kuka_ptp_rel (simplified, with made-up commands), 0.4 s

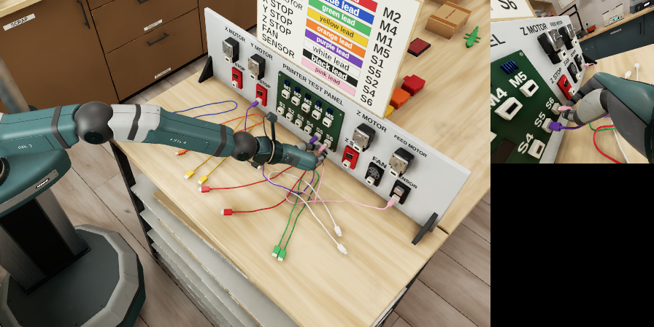R joints -51 74 41 -3 78, 591 717 74, -3 91 -42, 100 0 -7, 1, tips 14 35 124, 16 57 125, 7 45 63. Torso joints 610. Base. Camera 1023 34 1009, -45 42 -78, 69 73 -1

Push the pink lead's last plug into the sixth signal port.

PTP_REL {A1 -0.05, A2 0.17, A3 -1.57, A4 3.37, A5 2.32}
GRIP(0.1)
